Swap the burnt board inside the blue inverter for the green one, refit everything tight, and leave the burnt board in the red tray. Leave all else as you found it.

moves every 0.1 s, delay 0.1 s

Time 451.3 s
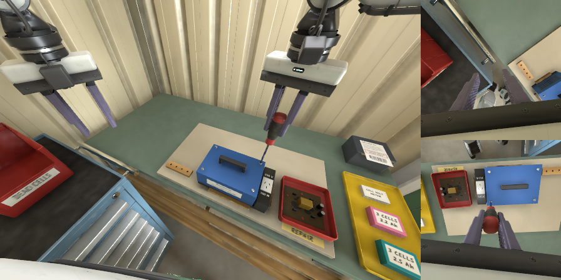C545 R542562321500600500435500576028e596492269 L424562323500600500582500557054e375519273 E508545

R500504501500559500500e493488494
R500504501500560500500e491487494
R500504501500560500500
R500504501500559500500
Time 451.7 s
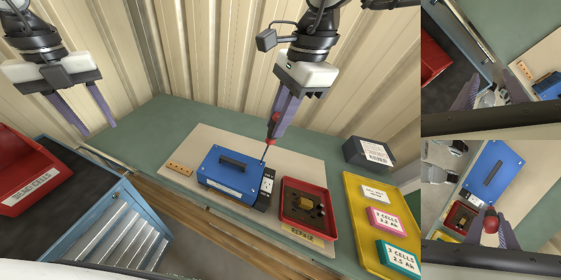C545 R542562322500600500508500600028e594488267 L424562323500600500582500557054e375519273 E508545

R500503500500554500500e486484492
R500499500500531500500
R500494500500502500500
R500493500500473500500
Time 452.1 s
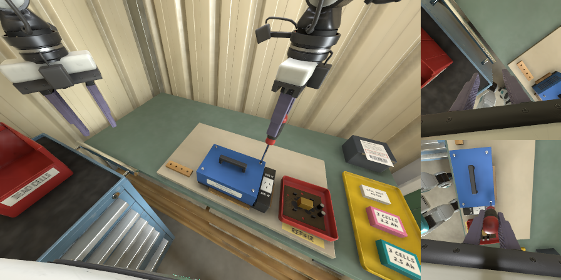C545 R542561321500600500562500579028e589482264 L424562323500600500582500557054e375519273 E508545

R500497500500452500500
R500500500500444500500e509511506
R500500500500443500500
R500500499500443500500
